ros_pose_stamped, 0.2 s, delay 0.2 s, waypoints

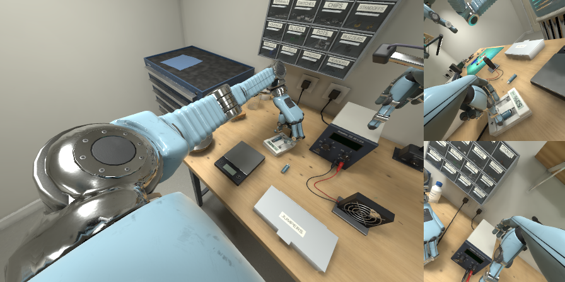R 599 -17 274, 0 0 -100, 100 0 0, 108, tips 16 23 126, 25 155 127, 7 155 127, -11 156 122, -28 156 103. L 599 158 59, 2 8 -100, 18 98 8, 42, tips 16 -60 127, 25 -119 127, 7 -119 127, -9 -63 72, -21 -61 62. Camera 101 58 484, 45 49 -75, 73 -68 0
right_pose: {position: {x: 0.5987, y: -0.0171, z: 0.2741}, orientation: {x: -0.707, y: -0.707, z: 0.001, w: 0.000}}
right_gripper: {position: 0.1080}
right_thumb: {thumb_x: 0.0161, thumb_y: 0.0228, thumb_z: 0.1263}
right_index: {index_x: 0.0249, index_y: 0.1553, index_z: 0.1273}
right_middle: {middle_x: 0.0065, middle_y: 0.1551, middle_z: 0.1273}
right_ring: {ring_x: -0.0114, ring_y: 0.1558, ring_z: 0.1225}
right_little: {little_x: -0.0280, little_y: 0.1559, little_z: 0.1030}
left_pose: {position: {x: 0.5990, y: 0.1581, z: 0.0593}, orientation: {x: 0.089, y: 0.995, z: 0.039, w: 0.005}}
left_gripper: {position: 0.0422}
left_thumb: {thumb_x: 0.0164, thumb_y: -0.0601, thumb_z: 0.1272}
left_index: {index_x: 0.0255, index_y: -0.1189, index_z: 0.1272}
left_middle: {middle_x: 0.0066, middle_y: -0.1187, middle_z: 0.1273}
left_ring: {ring_x: -0.0092, ring_y: -0.0626, ring_z: 0.0721}
left_little: {little_x: -0.0209, little_y: -0.0607, little_z: 0.0624}

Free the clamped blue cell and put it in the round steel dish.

right_pose: {position: {x: 0.5982, y: -0.0168, z: 0.2739}, orientation: {x: -0.707, y: -0.707, z: 0.001, w: 0.000}}
left_pose: {position: {x: 0.5995, y: 0.1580, z: 0.0399}, orientation: {x: 0.091, y: 0.995, z: 0.038, w: 0.006}}
left_gripper: {position: 0.0415}
left_thumb: {thumb_x: 0.0162, thumb_y: -0.0581, thumb_z: 0.1277}
left_index: {index_x: 0.0252, index_y: -0.1188, index_z: 0.1279}
left_middle: {middle_x: 0.0066, middle_y: -0.1192, middle_z: 0.1277}
left_ring: {ring_x: -0.0093, ring_y: -0.0627, ring_z: 0.0719}
left_little: {little_x: -0.0204, little_y: -0.0607, little_z: 0.0626}
